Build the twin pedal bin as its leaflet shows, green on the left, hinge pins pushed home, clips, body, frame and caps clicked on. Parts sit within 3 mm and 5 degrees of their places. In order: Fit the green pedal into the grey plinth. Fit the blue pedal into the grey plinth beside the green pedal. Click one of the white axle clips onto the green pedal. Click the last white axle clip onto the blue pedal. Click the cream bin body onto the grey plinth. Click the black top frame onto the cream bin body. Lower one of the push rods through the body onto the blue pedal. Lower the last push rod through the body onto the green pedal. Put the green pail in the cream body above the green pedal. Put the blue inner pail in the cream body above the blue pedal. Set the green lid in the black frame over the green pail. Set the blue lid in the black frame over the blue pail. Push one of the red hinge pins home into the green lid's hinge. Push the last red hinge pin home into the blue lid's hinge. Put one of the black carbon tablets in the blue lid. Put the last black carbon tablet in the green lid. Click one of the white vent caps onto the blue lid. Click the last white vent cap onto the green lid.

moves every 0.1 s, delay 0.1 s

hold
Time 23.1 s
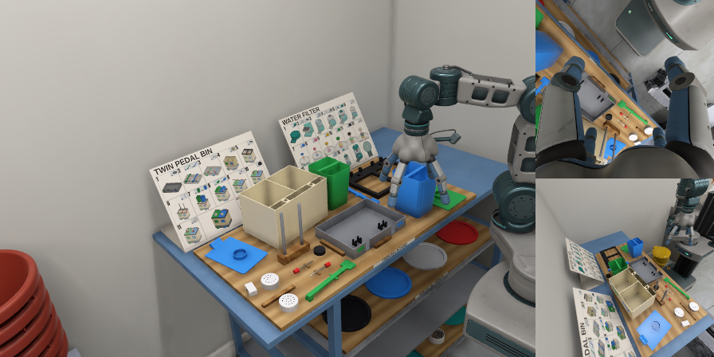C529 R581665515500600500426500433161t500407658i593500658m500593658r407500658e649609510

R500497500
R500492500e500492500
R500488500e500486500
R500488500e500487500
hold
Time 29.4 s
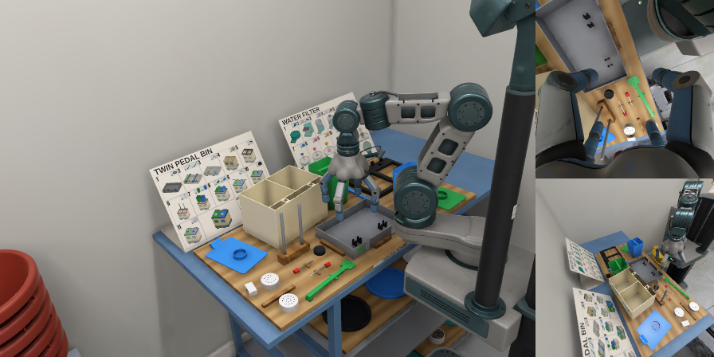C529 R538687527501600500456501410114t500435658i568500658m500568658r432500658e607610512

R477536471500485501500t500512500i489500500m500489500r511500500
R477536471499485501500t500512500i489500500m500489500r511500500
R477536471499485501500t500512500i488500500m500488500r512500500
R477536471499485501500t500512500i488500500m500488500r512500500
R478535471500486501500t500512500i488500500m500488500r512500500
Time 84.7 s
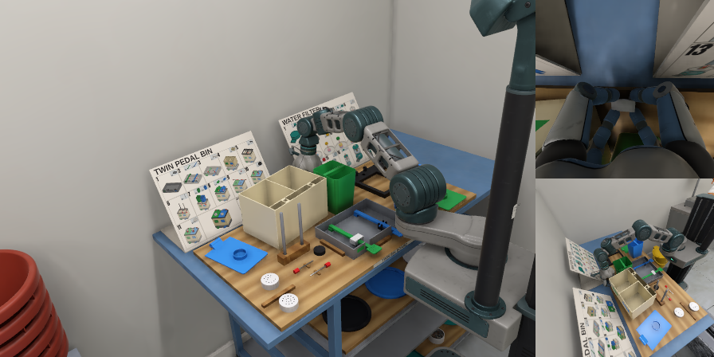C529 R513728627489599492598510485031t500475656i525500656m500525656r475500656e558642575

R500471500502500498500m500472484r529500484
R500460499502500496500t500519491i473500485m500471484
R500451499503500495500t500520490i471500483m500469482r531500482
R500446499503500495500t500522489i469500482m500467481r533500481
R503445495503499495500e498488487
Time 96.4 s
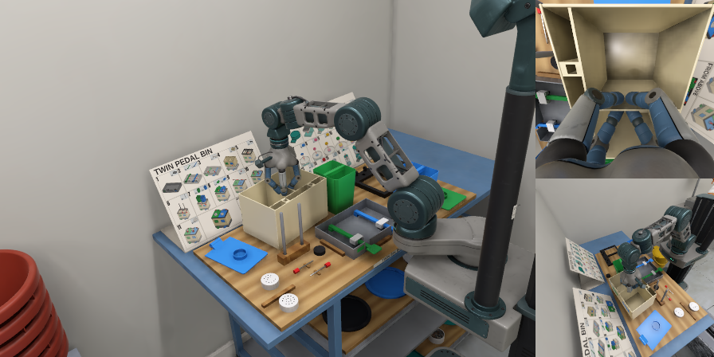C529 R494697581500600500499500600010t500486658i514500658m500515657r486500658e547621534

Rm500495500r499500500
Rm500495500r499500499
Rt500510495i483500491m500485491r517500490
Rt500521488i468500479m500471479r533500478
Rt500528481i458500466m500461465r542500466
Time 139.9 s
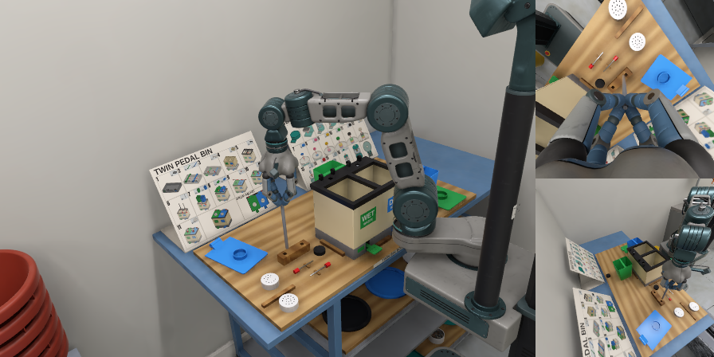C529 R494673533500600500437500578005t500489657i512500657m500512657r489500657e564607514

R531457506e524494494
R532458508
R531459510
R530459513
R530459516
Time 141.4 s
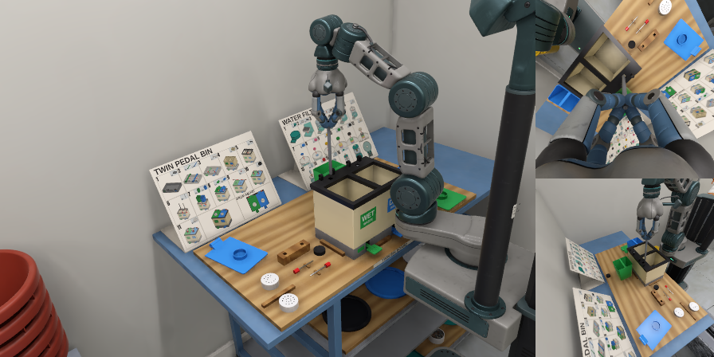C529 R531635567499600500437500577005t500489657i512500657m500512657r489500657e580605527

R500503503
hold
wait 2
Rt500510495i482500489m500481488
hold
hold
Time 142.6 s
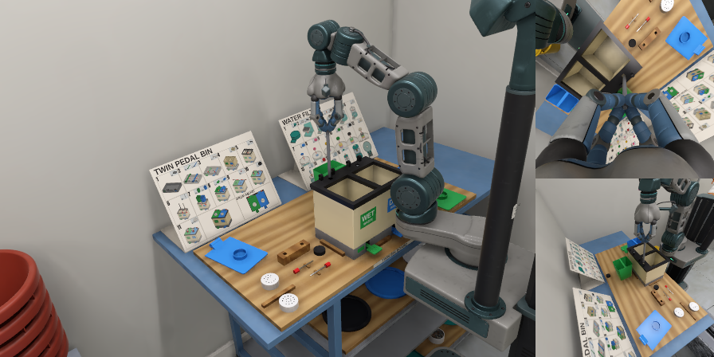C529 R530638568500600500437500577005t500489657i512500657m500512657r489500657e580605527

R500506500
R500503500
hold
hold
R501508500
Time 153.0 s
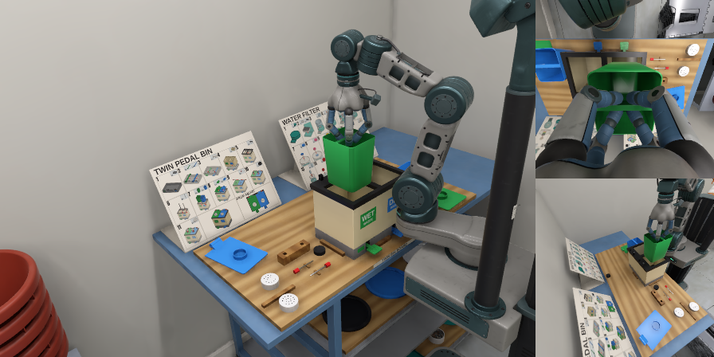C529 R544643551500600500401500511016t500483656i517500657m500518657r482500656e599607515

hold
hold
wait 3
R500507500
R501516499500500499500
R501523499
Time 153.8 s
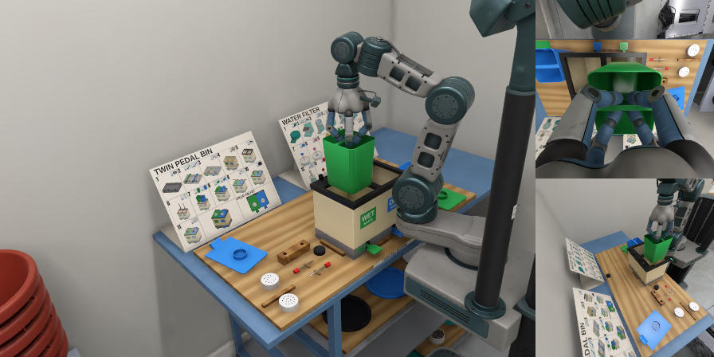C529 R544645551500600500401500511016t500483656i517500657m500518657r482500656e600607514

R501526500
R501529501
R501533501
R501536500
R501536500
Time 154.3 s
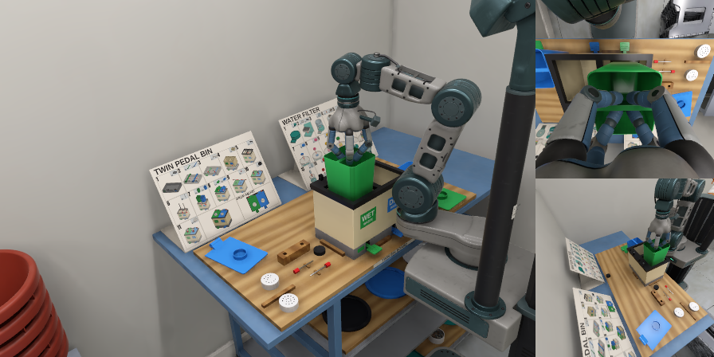C529 R544659551501600500401501511016t500483656i517500657m500518657r482500656e603608513

R501534501500500501500
R501532501
R501528500
R500524500499500501500
R500519500
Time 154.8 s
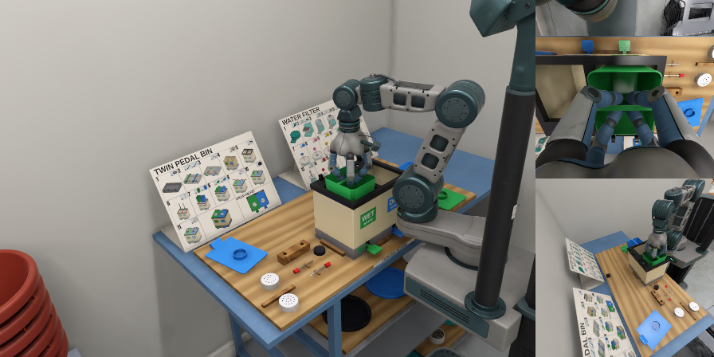C529 R544678551500600499401500511016t500483656i517500657m500518657r482500656e605608512

R501516500
R501512500t500516492i472500482
R500509500
R500505500
hold
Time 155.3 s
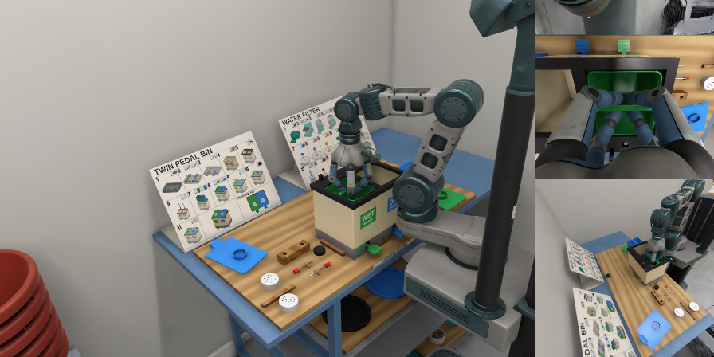C529 R544685552499600499401500511016t500483656i517500657m500518657r482500656e604608513

hold
Rt500508496i485500492m500485492r514500493
Rt500499500i501500500m500499500r501500500
Rt500498500i502500500m500502500r498500500
Rt500496500i504500500m500504500r496500500
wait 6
R500486501t500499500i501500500m500501500r499500500
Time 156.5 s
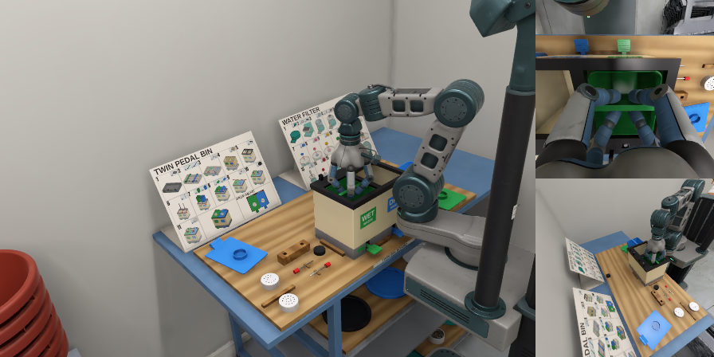C529 R544685551499600499401499511026t500478656i522500657m500522657r478500657e604608513

R502473503501500500500t500496500i505500500m500505500r496500500
R509469514501500499500t500495501
R517474527r496500500
R525485538r498500501
R532494542500499500500
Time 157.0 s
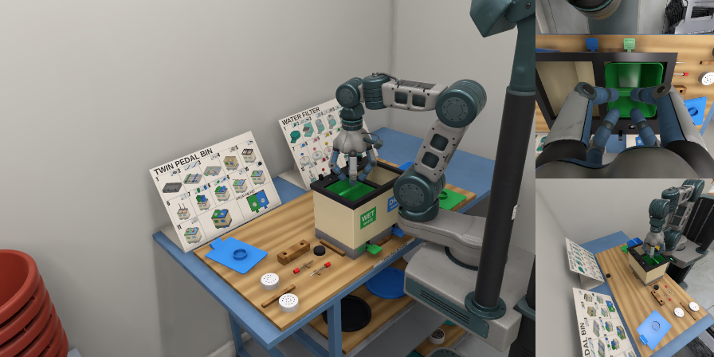C529 R549673559500600500401500511035t500473657i527500657m500527657r474500657e606608515

R537499541
R540500539
R543500535
R545500531501499499500
R548500527
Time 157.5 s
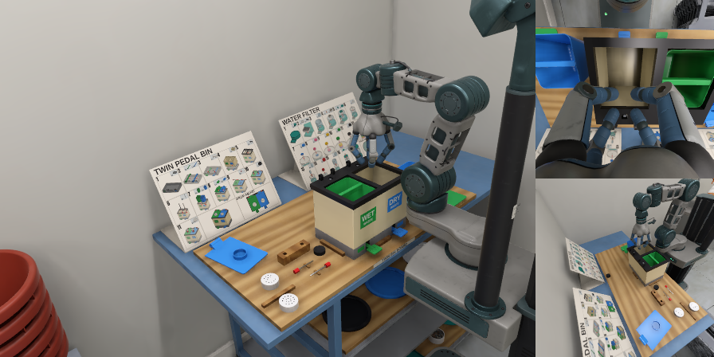C529 R567673578499600499400500510035t500473657i527500657m500527657r473500658e608608519

R549502522
R549511517
R547520513
R542525509
R536526506501499500500
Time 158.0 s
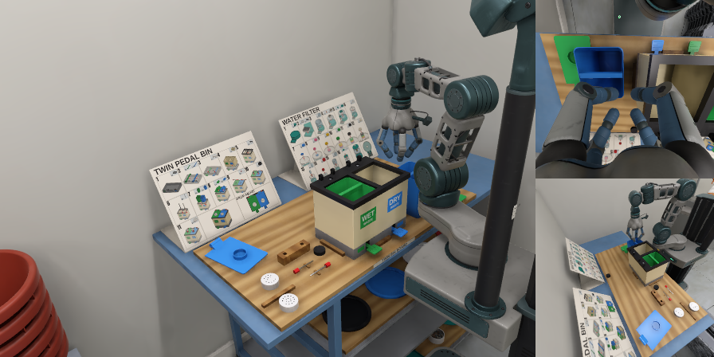C529 R594678590500600500400500509035t500473657i527500657m500527657r473500658e615608521

R527522503
R519517502
R510509501500500499500
hold
hold
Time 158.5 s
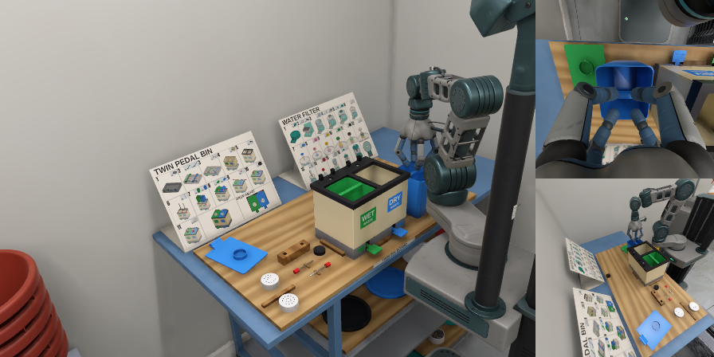C529 R605687591500600500400500508035t500473657i527500657m500527657r473500658e617608521

hold
hold
R500500500
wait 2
R500511500
R500521499
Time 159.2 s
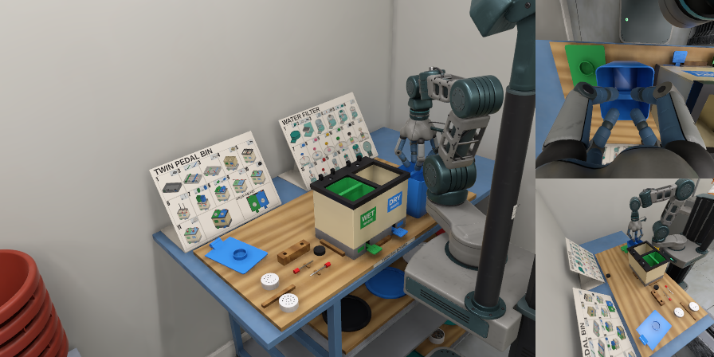C529 R605687591500600500400500507035t500473657i527500657m500527657r473500658e617608522

R500522500
R500516500
R500508500
R500503500
hold
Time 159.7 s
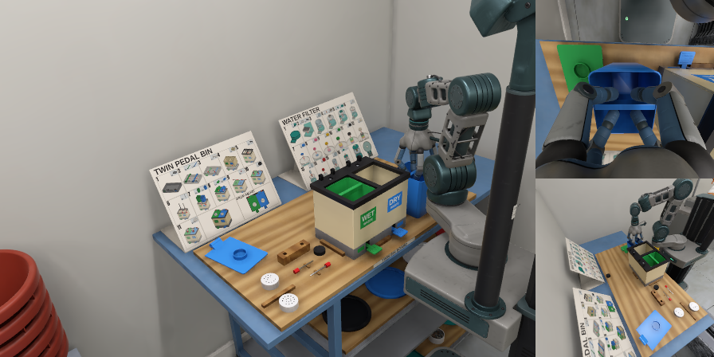C529 R605696591500600500400500508035t500473657i527500657m500527657r473500658e617607524

Rt500505500i496500500m500496500r506500499
hold
Rt500505500r505500500
Rt500505500i496500500m500496500r504500500
Rt500505500i496500500m500496500r504500500
Rt500505500m500496500r499500500
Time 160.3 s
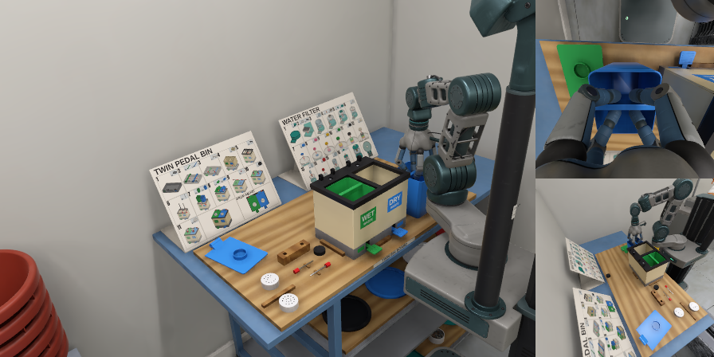C529 R605696591500600500400500508024t500480657i522500657m500523657r478500658e617607524

Rt500499500i496500500m500496500r499500500
Rt500499500i496500501m500501500
Rm500501500
Rt500509496i491500495m500489495r511500495
Rt500516492i481500488m500478489r521500489
Ri480500488m500478489r522500489
hold
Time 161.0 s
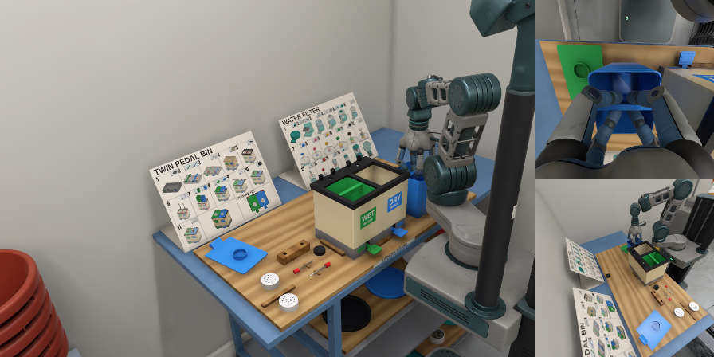C529 R605696591500600500400500508017t500483656i517500656m500519657r480500657e617608524

Ri482500490m500480489r519500490
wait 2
R500489500
R500477499
R498464498e497503489
R495455498t500514493i480500488m500477487r522500488
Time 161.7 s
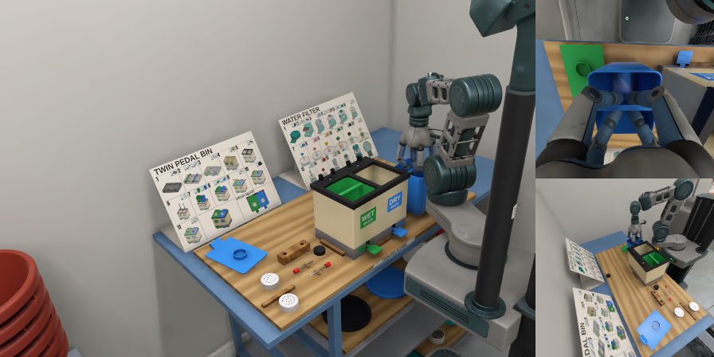C529 R605690591500600500400500508017t500483656i517500656m500519657r481500657e617608521

R493448497t500516492i477500486m500474485r525500486
R493445496t500518491i475500484m500472483r527500484
R492443496
R491443496499501500500t500517490
R492444496
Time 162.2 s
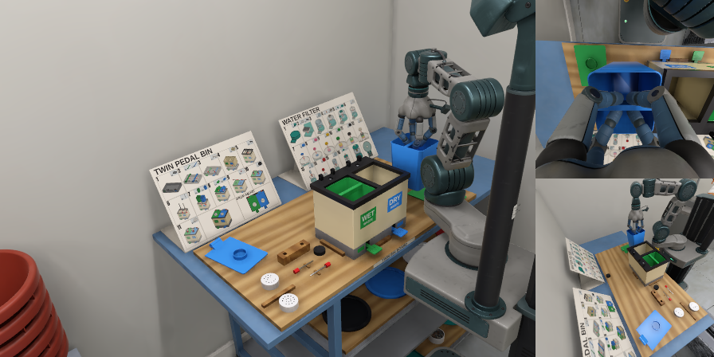C529 R601665589500600501400500508016t500484656i517500656m500519657r481500656e616609519

R490446495
R479457489
R466470483
R455485477500501500500
R451495475
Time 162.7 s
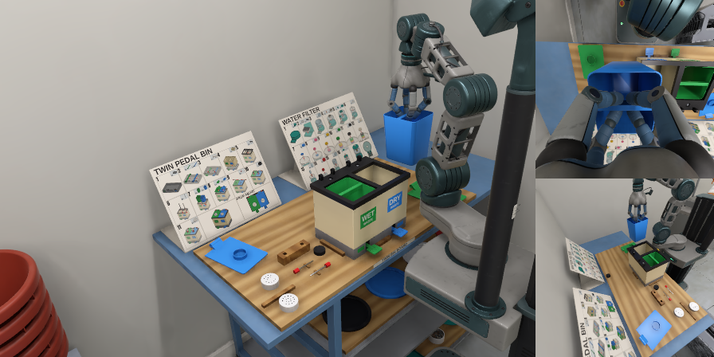C529 R592641584500600500400500509016t500484656i516500656m500519657r481500656e613607523

R453500475499501500500t500517491m501472482r527500483
R457502477499501500500
R468507483
R480511489
R491509495
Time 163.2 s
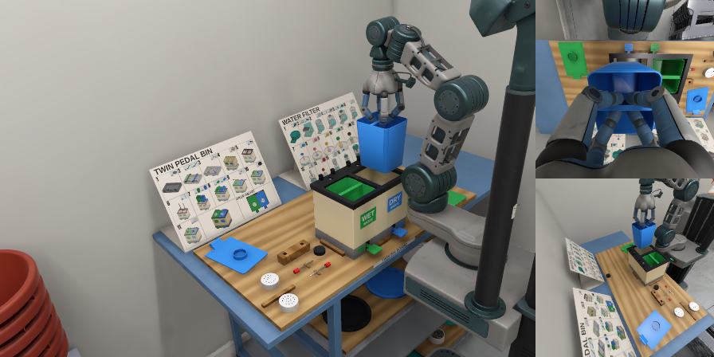C529 R570640572501600501401501511016t500484656i517500656m500518656r481500656e607607519

hold
Ri476501485m501472482r527501483
hold
hold
hold
hold
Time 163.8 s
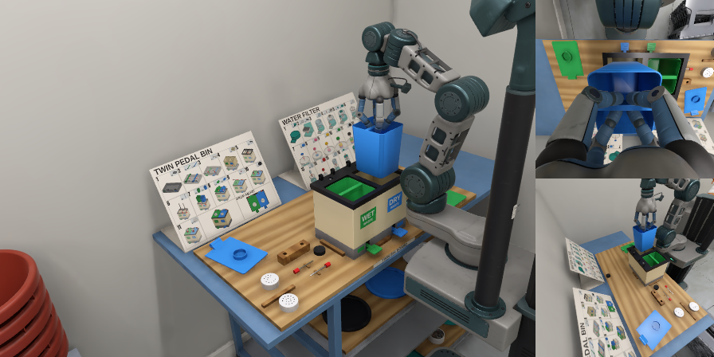C529 R568643571500600500401500511016t500484656i517500656m500518656r481500656e608608518

R500508501500501501500i476501485m501472482r527501483
R500517501500502501500i476501485m501472482r527501483
R500523500i476501485m501472482r527501483
R500525500i476501486m501472482r527501483e501503491
R500529500i476501486m501472482r527501483
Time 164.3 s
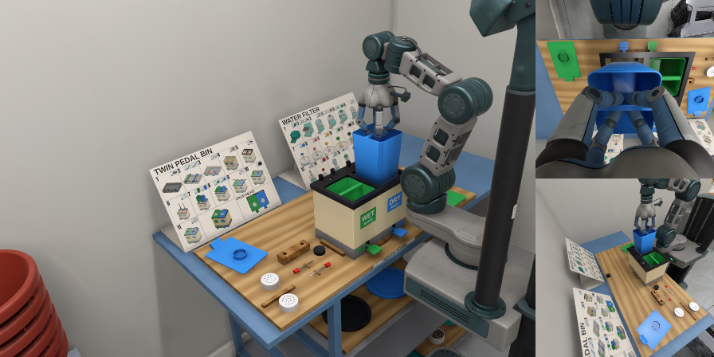C529 R568652571500600500401500512016t500484656i517500656m500518656r481500656e609609516

R500533500i477501486m501472482r527501483
R501536500i477501486m502471482r527501483
R501536500500500500500i477501486m502471482r527501483
R501534499i477501486m502471482r527501483
R501532499i477501486m502471482r527501483
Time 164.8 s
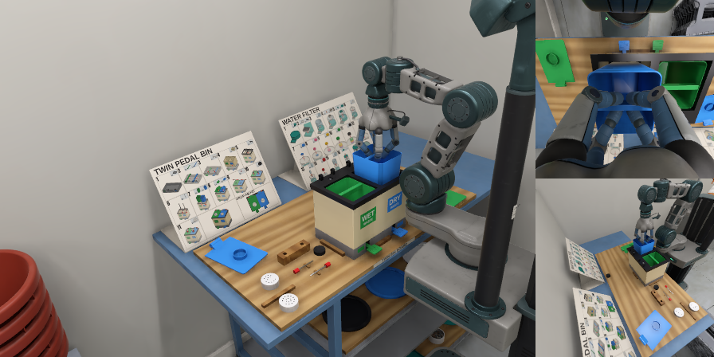C529 R568670571500600500401500512016t500484656i517500656m500518656r481500656e611610513

R501528499i477501486m502471482r527501483
R500524500501500501500i477501486m502471482r527501483
R500519500i477501486m502471482r527501483
R500516500i477501486m502471482r527501483
R500512500i477501486m502471482r527501483
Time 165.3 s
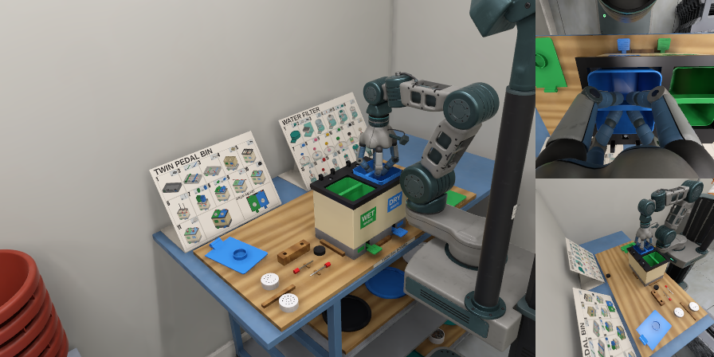C529 R568683571499600500401499512016t500484656i517500656m500518656r481500656e611610512

R500509500i477501486m502471481r527501483
R500505500i477501486m502471481r527501483
Ri477501486m502471481r527501483
Ri477501486m502471481r527501483
Ri477501486m502471481r527501483
Ri477501486m502471481r527501483
Rt500509496i488501494m501485492r514501493
Rt500501500i501500500m500500501r499500500
Rt500498500i502500500m500502500r498500500
Rt500496500i504500500m500504500r496500500
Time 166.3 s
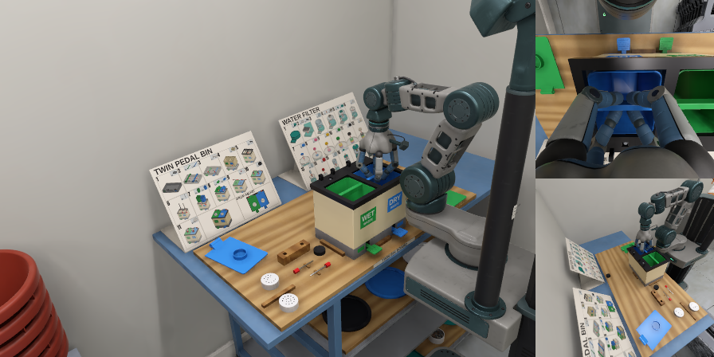C529 R568685571499600501401499512018t500483657i518500657m500520657r480500657e611610513

Rm500503499
hold
Rt500499500
Rm500499500r501500500
Rt500498500i502500500m500500501r501500500
Rt500497501m500501501r500500501
Ri502500501
hold
Rt500499500i501500501r499500500
R500498500i501500500m500501500
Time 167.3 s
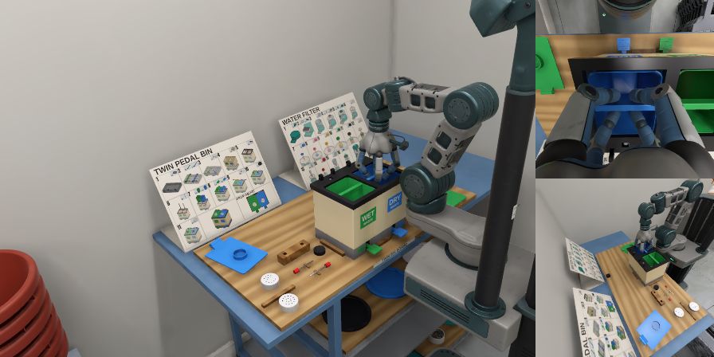C529 R568685571499600501401499512028t500476658i524500657m500524657r477500657e611610513

R500486500
R502474502500501499500t500494500i506500500m500506500r494500500
R508471511499507499500t500488500i512500500m500512500r488500500
R515475520499513499500
R521485527499517500500i508500500m500508500r492500500
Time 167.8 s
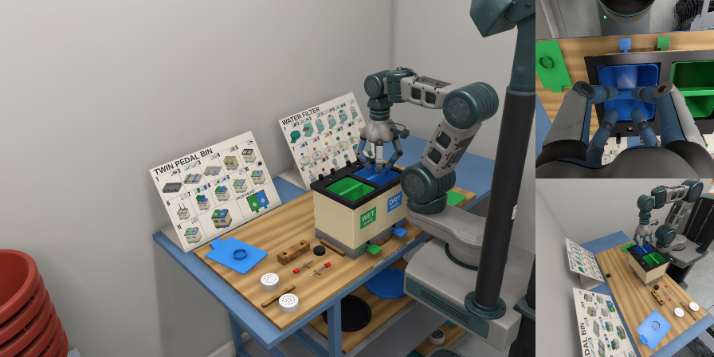C529 R571674575500600500402500521048t500466657i533500657m500533657r467500657e610610514

R524494528500518500500t500497500
R526499527500519500500
R526501526500519500500
R527503524500520500500
R528507523501519499500
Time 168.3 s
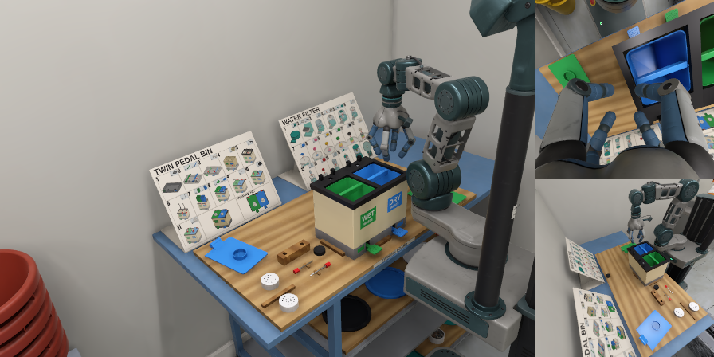C529 R583673588499600499413500549054t500463657i536500658m500536657r464500657e608608519

R529515520501519499500
R529524518500519500500
R530530517500519500500
R531533516501519500500
R532534513501519499500
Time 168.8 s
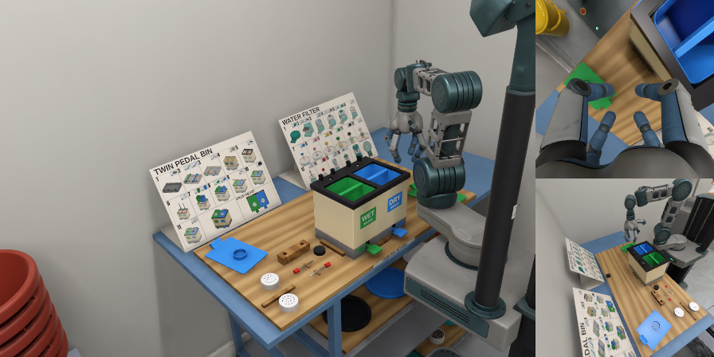C529 R598684598500600499435500576054t500463657i536500658m500536657r464500657e607606527

R533534511501519499500
R534534510501519500500
R535534509501519500500
R536534507500519500500
R536534505500519499500
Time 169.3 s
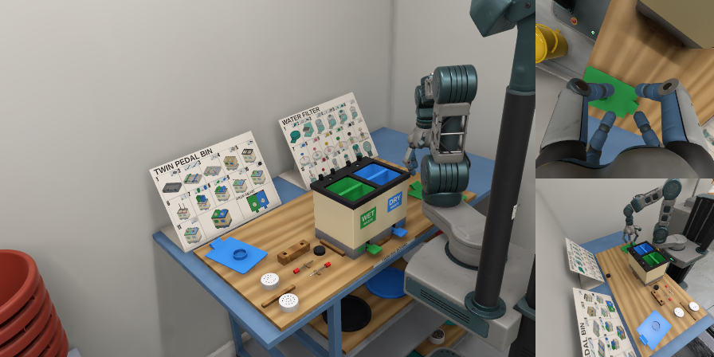C529 R616702604499600500465500594054t500463657i536500658m500536657r464500657e609605538

R534533503501518499500
R531530501501516499500
R525524501501512500500
R519517500500509500500
R510509499
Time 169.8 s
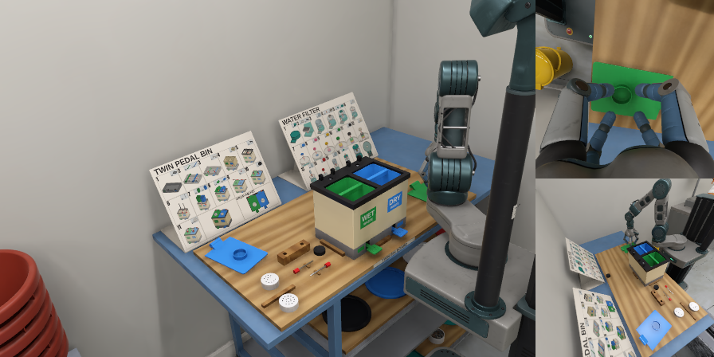C529 R631717605499600500492500600054t500463657i536500658m500536657r464500657e616606551

hold
R500500500
hold
hold
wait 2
R500511501501501500500
